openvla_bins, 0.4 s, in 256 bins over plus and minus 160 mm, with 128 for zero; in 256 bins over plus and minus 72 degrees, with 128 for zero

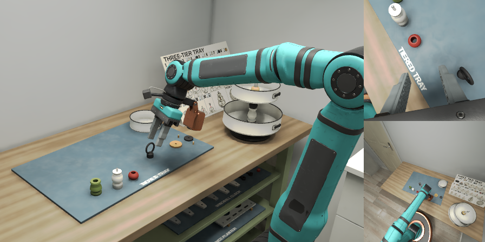R -86 58 1303, -38 90 21, -50 -39 77, 45. Camera 1497, 4 -90 -43

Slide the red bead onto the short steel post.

94 164 114 128 128 128 104
